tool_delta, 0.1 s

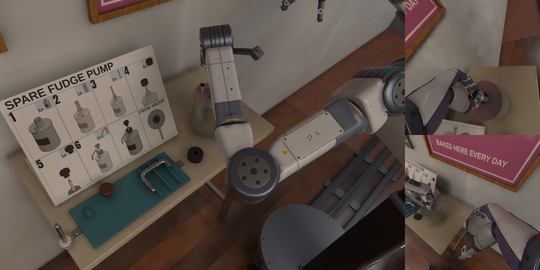R 368 440 901, -19 89 -42, -83 8 55, 96, tips 15 -12 123, 21 106 124, 4 106 125, -13 107 122, -28 104 102. L 119 592 716, 4 100 -2, -12 -1 -99, 19, tips 14 -28 125, 24 -63 126, 6 -61 125, -10 -43 56, -22 -41 51. Base. Camera 796, 10 76 64, 99 -13 0

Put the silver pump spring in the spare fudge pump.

R500500500 L500500501500500500509t500506499i500494499m501492500r500500501l500500500 B500500500
